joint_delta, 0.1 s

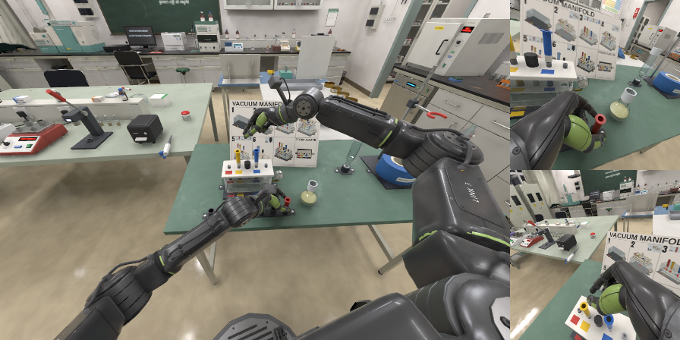R joints 90 55 -81 94 89 -43 61, 597 -169 252, 7 71 -71, 99 -11 0, 0, tips 15 38 124, 17 56 125, 6 44 74, -10 40 66, -21 39 59. L joints 46 1 -70 92 27 -48 83, 413 -250 60, -21 -74 -64, -96 27 0, 20, tips 15 -23 125, 15 -71 125, 7 -44 74, -10 -40 66, -21 -39 60. Torso joints 373. Base. Head -19 42. Camera 102 -30 548, 70 -24 -67, -32 -95 0

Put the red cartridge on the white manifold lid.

Rt500500500i500500500m500500500r500500500l500500500 L500499500500500499500495t500494500i500505500m500500500r500500500l501501500 B500500500
